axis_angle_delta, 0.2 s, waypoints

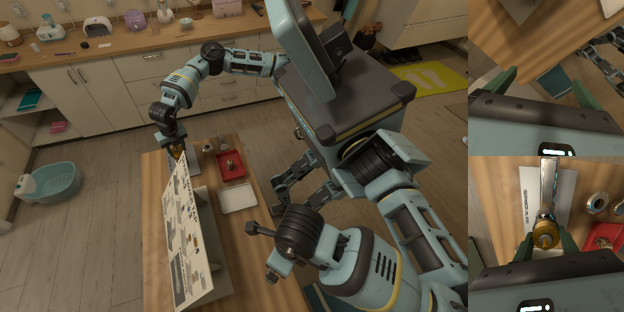R 607 -158 124, 0 -1 -100, -95 -31 0, 48. L 383 371 239, 0 0 -100, -78 -63 0, 110. Base. Camera 515 458 825, -15 -59 -80, -96 28 -3

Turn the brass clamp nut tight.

right position: 0.0 0.1 0.1; rotation: -0.06 0.24 -0.97 1.0; gripper: 3.8
left position: 0.0 0.0 0.0
base: 0.0 0.0 0.0
